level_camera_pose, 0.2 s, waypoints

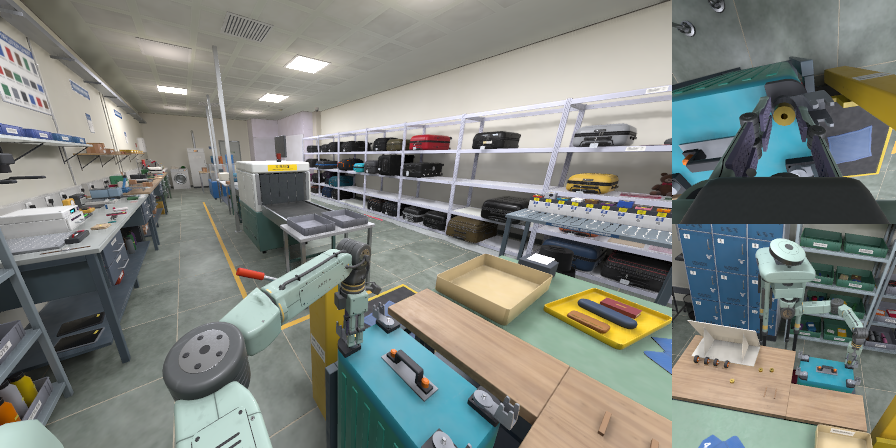R 44 484 530, 0 100 0, -38 0 93, 32. Base. Head 37 17. Camera 535, 0 29 96, 100 0 0
R511621382500600500462500593032 B500500500 E500500

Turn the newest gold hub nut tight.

R511621383500600500480500598015
